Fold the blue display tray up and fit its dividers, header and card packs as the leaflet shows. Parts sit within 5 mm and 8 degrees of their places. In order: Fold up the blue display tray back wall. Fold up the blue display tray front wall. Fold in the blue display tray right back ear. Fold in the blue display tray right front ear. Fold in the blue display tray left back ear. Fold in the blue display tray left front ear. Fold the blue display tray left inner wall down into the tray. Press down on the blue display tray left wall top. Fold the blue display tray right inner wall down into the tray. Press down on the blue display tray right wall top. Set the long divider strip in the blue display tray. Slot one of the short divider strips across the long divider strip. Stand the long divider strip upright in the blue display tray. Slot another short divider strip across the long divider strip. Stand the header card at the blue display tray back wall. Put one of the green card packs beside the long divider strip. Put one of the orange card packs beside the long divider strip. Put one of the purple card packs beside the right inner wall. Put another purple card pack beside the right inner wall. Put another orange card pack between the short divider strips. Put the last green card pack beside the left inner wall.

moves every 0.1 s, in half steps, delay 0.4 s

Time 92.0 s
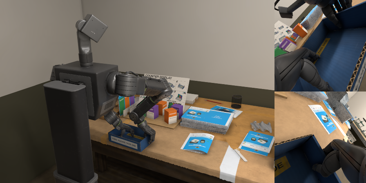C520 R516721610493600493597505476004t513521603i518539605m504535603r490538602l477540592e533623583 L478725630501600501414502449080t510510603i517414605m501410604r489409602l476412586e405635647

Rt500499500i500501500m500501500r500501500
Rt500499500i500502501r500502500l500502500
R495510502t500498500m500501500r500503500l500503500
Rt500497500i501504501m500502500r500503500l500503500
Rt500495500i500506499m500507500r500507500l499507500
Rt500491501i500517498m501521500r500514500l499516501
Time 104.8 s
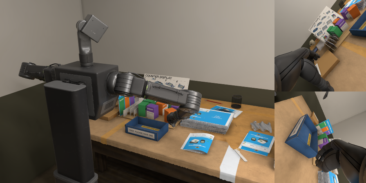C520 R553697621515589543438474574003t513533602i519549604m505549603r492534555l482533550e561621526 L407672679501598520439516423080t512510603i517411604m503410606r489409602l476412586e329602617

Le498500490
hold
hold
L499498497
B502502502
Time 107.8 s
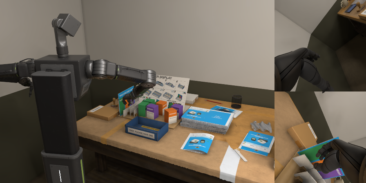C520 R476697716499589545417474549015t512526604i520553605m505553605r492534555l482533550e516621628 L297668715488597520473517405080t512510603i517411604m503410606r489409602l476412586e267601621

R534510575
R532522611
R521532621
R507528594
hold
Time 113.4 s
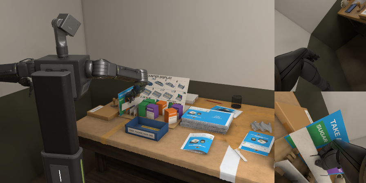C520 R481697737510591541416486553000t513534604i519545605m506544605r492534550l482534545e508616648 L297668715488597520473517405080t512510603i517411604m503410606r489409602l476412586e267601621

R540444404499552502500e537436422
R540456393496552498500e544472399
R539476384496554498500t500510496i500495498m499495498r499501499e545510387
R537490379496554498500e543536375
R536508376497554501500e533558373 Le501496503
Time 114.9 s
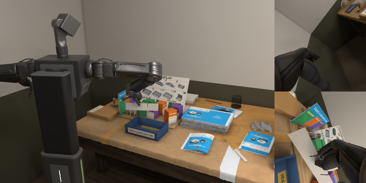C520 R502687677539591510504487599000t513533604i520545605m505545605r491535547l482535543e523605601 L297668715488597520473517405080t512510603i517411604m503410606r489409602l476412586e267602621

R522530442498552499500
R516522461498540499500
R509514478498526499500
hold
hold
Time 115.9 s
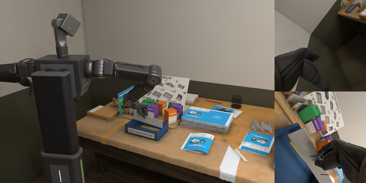C520 R510698656539592489552488584000t513533604i520545605m505545605r491535547l482535543e523609603 L297668715488597520473517405080t512510603i517411604m503410606r489409602l476412586e267601621

R497502501
R498504499
R500506500
R500506500500498500500
R501514498
R499520497
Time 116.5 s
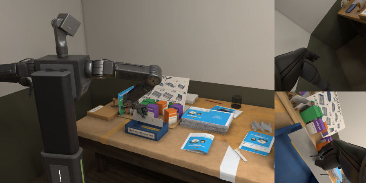C520 R509698656542590488548489587000t513533604i520545605m505545605r491535547l482535543e523610604 L297668715488597520473517405080t512510603i517411604m503410606r489409602l476412586e267601621

R499528497
R499532497
R501536498
R501540498
R501540498t499510496m500496498r500501499
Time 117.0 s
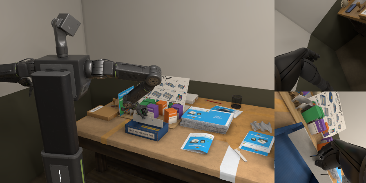C520 R509700656543590489547489588000t513533604i520545605m505545605r491535547l482535543e523611606 L297668715488597521473517405080t512510603i517411604m503410606r489409602l476412586e267601621

R499540497
R499538497
R501536498
R502536496500500500500t502509497
R503534497
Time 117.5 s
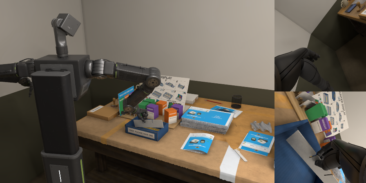C520 R509708656543590488547489588000t512533604i520545605m505544605r491536547l482535543e522616610 L297668715488597520473517405080t512510603i517411604m503410606r489409602l476412586e267601621

Rt505509498i498495498
hold
hold
Rt506509497
hold
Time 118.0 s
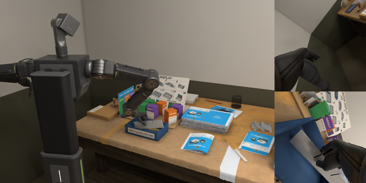C520 R509714656543590489547489588000t509534603i520545605m506545605r491536547l482535543e520619613 L297668715488597521473517405080t512510603i517411604m503410606r489409602l476412586e267601621

hold
R503500499
R501490498501500503500
R498480499504500506500
R496474500507500509500
R494470504510500513500
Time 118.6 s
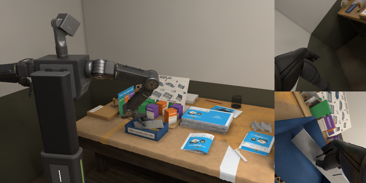C520 R509714656543590489547489588000t510534604i519545605m506545605r491536547l482535543e520619613 L297668715488597521473517405080t512510603i517411604m503410606r489409602l476412586e267601621

R490470502511500515500
R490470502510498517500
R490470502512498518500
R492476503509498515500t505510497i499494498
hold
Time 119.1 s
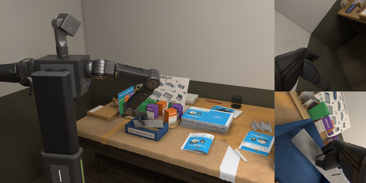C520 R508711657538592492547488587000t511534604i520545605m506545605r491536547l482535543e522616609 L297668715488597520473517405080t512510603i517411604m503410606r489409602l476412586e267601621

hold
hold
hold
hold
hold
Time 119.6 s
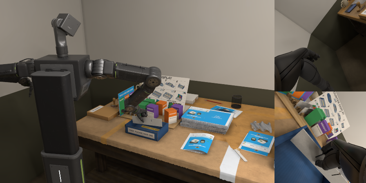C520 R507706657529596498548488587000t512534604i520545605m506545605r491536547l482535543e523612604 L297667715488597521473517405080t512510603i517411604m503410606r489409602l476412586e267601621

hold
R501502498
hold
Rt506510497m499494498
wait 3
R498498499
R497498501497498501500
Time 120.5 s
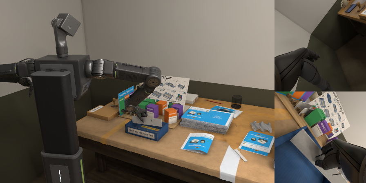C520 R507706658529596498548488587000t512534604i520545605m506545606r491536547l482535543e523612604 L297668715488597520473517405080t512510603i517411604m503410606r489409602l476412586e267601621

R497496503497498503500
R497498503497498503500
R497504501498498504500
R499512497500498504500
R502520496501500507500
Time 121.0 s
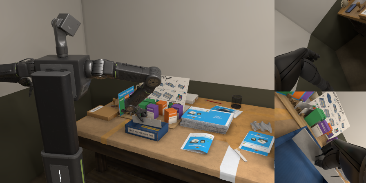C520 R506706658529596497547488587000t513533605i520545605m505544606r491536547l482535543e523612604 L297668715488597520473517405080t512510603i517411604m503410606r489409602l476412586e267601621

R504522495503500508500
R503526497505500509500
R503530497506500507500
R502536496
R502538496504500502500
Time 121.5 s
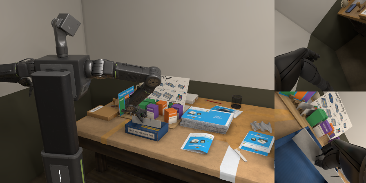C520 R506708658526597497547490588000t513533605i520545605m505544606r491536547l482535543e522612605 L297668715488597520473517405080t512510603i517411604m503410606r489409602l476412586e267601621

R501536498
R501532498t504511496m500496498
R501528498
R499524497
R499516497
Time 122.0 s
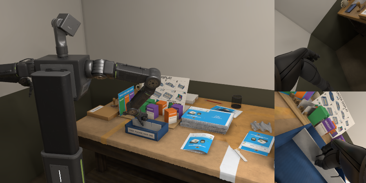C520 R506715658522598500547490588000t513533605i520545605m505544606r491536547l482535543e522616607 L297668715488597520473517405080t512510603i517411604m503410606r489409602l476412586e267601621

hold
hold
hold
Rt503508497i499496498m499496498
Rt501503499i500499499m500499499
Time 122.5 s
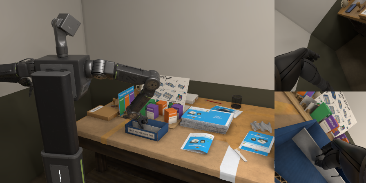C520 R506720658522597500547489587000t513534605i520545605m506545606r491536547l482535543e521619610 L297668715488597520473517405080t512510603i517411604m503410606r489409602l476412586e267601621

Rt500499500i500501500m500501500
Rt500499500i500501500m500501500
Rt501498500i500502500m500502500
Rt501498500i500502500m500503500
Rt500495500i500506500m500507500r500499501l500500501
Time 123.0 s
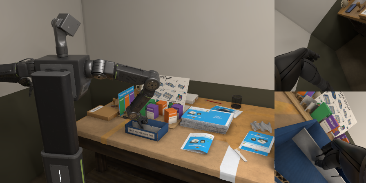C520 R506720658522597500547489587000t512533604i520546605m506545606r491536547l482535543e521619610 L297668715488597520473517405080t512510603i517411604m503410606r489409602l476412586e267601621

Rt500494500m500507500l500500502
Rm500504499r500500504l500499503
Rr500499503l501498504
Rr500499506l500499502
Rl500500501
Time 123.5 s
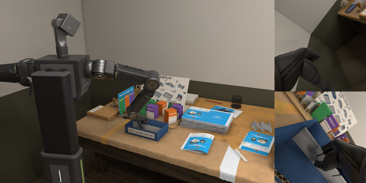C520 R506720658522598500547489587009t513529605i520551605m506551606r491535547l482535543e521619610 L297668715488597520473517405080t512510603i517411604m503410606r489409602l476412586e267601621

Rr500500504l500500501
hold
Rr500500502l500500501
Rl500500501
hold
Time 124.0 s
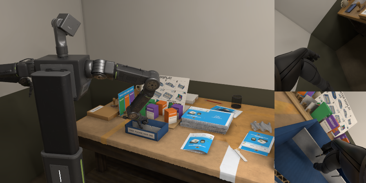C520 R506720658522598500547489587015t513525605i520553605m506553605r491534554l481534547e521619610 L297668715488597520473517405080t512510603i517411604m503410606r489409602l476412586e267601621

Rl501499502
Rr500499501l501500501
R501490498l501500501
R501472498
R501454498
R500442500r500501499
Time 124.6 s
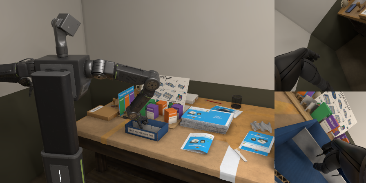C520 R506720658522597500547489587015t513525605i520553605m506553605r492534556l482533549e521619610 L297668715488597520473517405080t512510603i517411604m503410606r489409602l476412586e267601621

R501424498
R501400498
R495390507501494498500
R485402522501482498500
R474424541502468496500
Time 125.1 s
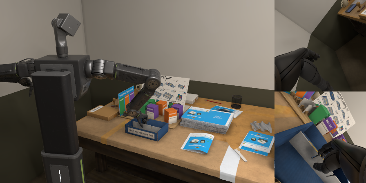C520 R506713658522597500547489587015t513525605i520553605m506553605r492534556l482533550e522614605 L297668715488597520473517405080t512510603i517411604m503410606r489409602l476412586e267601621

R467446560502458496500
R460458575502452494500
R454466585502450494500
R452472590502450494500
R453476593502450494500
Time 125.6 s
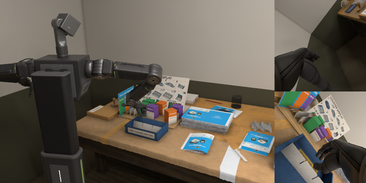C520 R504695662523597502538489592015t513525605i520553605m506553605r492534555l482533550e523605596 L297667715488597521473517405080t512510603i517411604m503410606r489409602l476412586e267601621

R455480592502450494500
R460484592504448495500e499508556
R463490589504448495500e496506561
R470496587504448495500e495502565
R475504587502450494500
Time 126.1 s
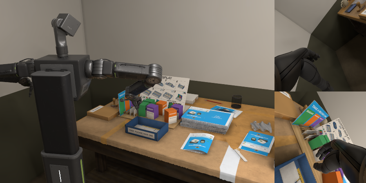C520 R495689679525596511505487599015t513525605i520553605m506553605r492534555l482533550e523608604 L297668715488597520473517405080t512510603i517411604m503410606r489409602l476412586e267601621

R481510587502450494500
R485518589502450494500
R491526589502450494500
R497534592502450494500
R500538593504450495500
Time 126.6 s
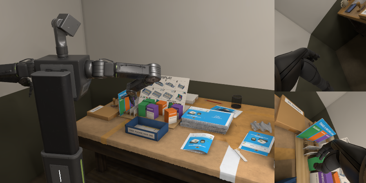C520 R488688698523595521469486594015t513525605i520553605m506553605r492534555l482533550e522609617 L297668715488597520473517405080t512510603i517411604m503410606r489409602l476412586e267602621

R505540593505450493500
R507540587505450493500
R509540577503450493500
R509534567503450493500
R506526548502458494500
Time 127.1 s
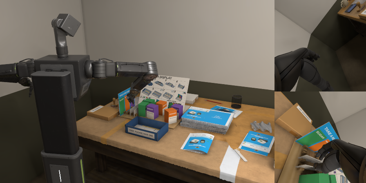C520 R487695717517594529439487578015t513525605i520553605m506553605r492534555l482533550e516609636 L297668715488597520473517405080t512510603i517411604m503410606r489409602l476412586e267602621

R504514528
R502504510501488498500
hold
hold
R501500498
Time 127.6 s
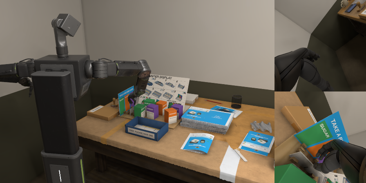C520 R488702731510593536416489553015t513525605i520553605m506553605r492534555l482533550e505612652 L297668715488597520473517405080t512510603i517411604m503410606r489409602l476412586e267602620

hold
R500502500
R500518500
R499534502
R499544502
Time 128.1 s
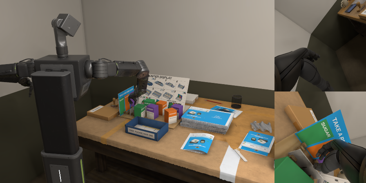C520 R488703732510593536414489551015t513525605i520553605m506553605r492534555l482533550e504613653 L297668715488597520473517405080t512510603i517411604m503410606r489409602l476412586e267602620

R500546500
R501542498
R499538497
R499526497
hold
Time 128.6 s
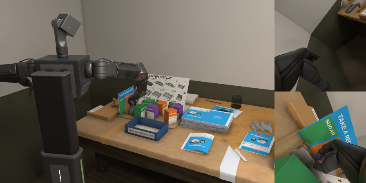C520 R488709733510593536415489551015t513525605i520553605m506553605r492534555l482533550e502618654 L297668715488597520473517405080t512510603i517411604m503410606r489409602l476412586e267602620

hold
hold
hold
hold
hold
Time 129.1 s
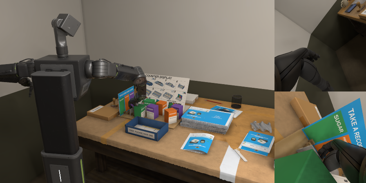C520 R488714733510593536415489551015t513525605i520553605m506553605r492534555l482533550e499623655 L297668715488597520473517405080t512510603i517411604m503410606r489409602l476412586e267602620

hold
R501496498
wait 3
Rt500503500i500498500m500498500
Rt500505500i500496500m500496500
Rt500505500i500496500m500496500
Rt500505500i500495500m500496500
Rt500505500i500495500m500496500
Rt500505500i500495500m500495500
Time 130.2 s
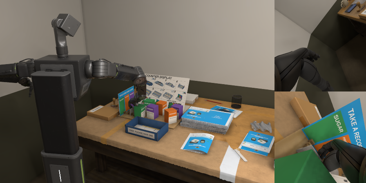C520 R488714733510593536415489551013t513527605i520552605m506552605r492534555l482533550e499623655 L297668715488597520473517405080t512510603i517411604m503410606r489409602l476412586e267602620

Rt500505500i499495500m500495500
Rt500502499i499498500m499500500
R501500498t500507497i499498498m499498498r500500499
Rt501512495i499496497m499496497r500500497l500500498
Rt501513495i499495498m500495497
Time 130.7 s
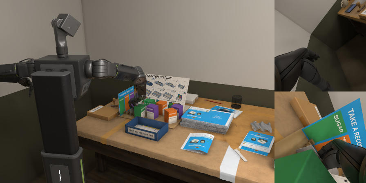C520 R488714733510593536415489551001t513533605i521546606m506546605r492534555l482533550e499623655 L297668715488597520473517405080t512510603i517411604m503410606r489409602l476412586e267602620

hold
R501494498r500500498l501500498
R501474498i498494498r500500498
R501450498r500500498l501500498
R501422498501500503500
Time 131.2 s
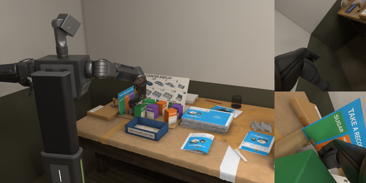C520 R488714733510593536415489551000t513534604i520545605m505546605r492534553l482533548e499623655 L297668715488597520473517405080t512510603i517411604m503410606r489409602l476412586e267602620

R498406490r500500498l500500498
R484406461500498504500
R466418425501496503500
R447436392499494502500r500501498l500501499
R437454374499494502500
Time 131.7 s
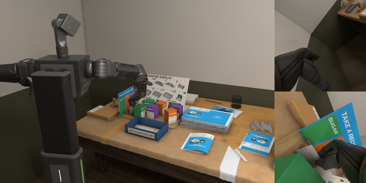C520 R488706733510593536415489551000t512534604i519545606m506546605r492534551l483533546e504614653 L297668715488597520473517405080t512510603i517411604m503410606r489409602l476412586e267602620

R432468366499492502500
R429476362499492502500
R427484362499488502500r499501499l500501499
R425488363499486502500
R427498362499482502500
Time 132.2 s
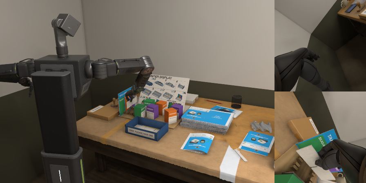C520 R480692717508592537414488549000t512534604i519545606m506546605r492534548l482534544e516602638 L297668715488597521473517405080t512510603i517411604m503410606r489409602l476412586e267602620

R433502368499480502500
R452504402499484502500
hold
R488502476498494499500
R497502492
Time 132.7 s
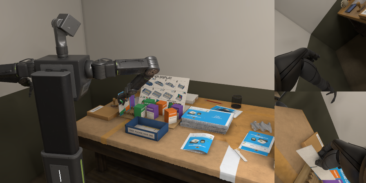C520 R466689690505592538410488542000t512534604i519545606m506546605r491535547l482535543e522602622 L297668715488597520473517405080t512510603i517411604m503410606r489409602l476412586e267602621

hold
hold
hold
hold
B500499499
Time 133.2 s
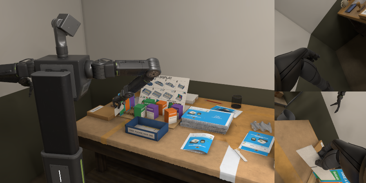C520 R461690681502593538408488536000t512534604i519545606m506546605r491535547l482535543e522602619 L297668715488597520473517405080t512510603i517411604m503410606r489409602l476412586e267602621

B503494491
B508485475
B513474457
B517465443
B520458434
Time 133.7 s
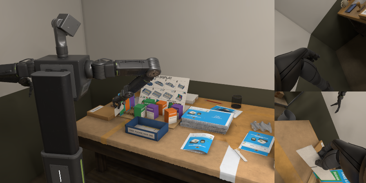C520 R461690680503593537408488536000t512534604i519545606m506546605r491535547l482535543e523602619 L298668715488597521473517405080t512510603i517411604m503410606r489409602l476412586e268602622

B521456431
B520458434
B517464442
B513473455
B508484473
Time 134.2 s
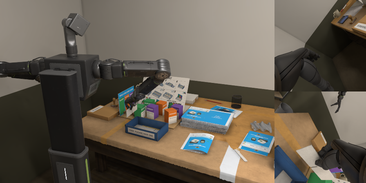C520 R493690671509593536416488552000t512534604i519545606m506546605r491535547l482535543e544602596 L339668735492597522456516412080t512510603i517411604m503410606r489409602l476412586e295602650

hold
hold
hold
Rt501510496m499495498r500501500
hold
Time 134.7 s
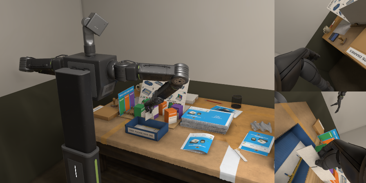C520 R520690656514593535425487565000t512534604i519545606m506546605r491535547l482535543e556602578 L378667744495597524442516420080t512510603i517411604m503410606r489409602l476412586e316602666

hold
hold
hold
hold
R462504493499490502500
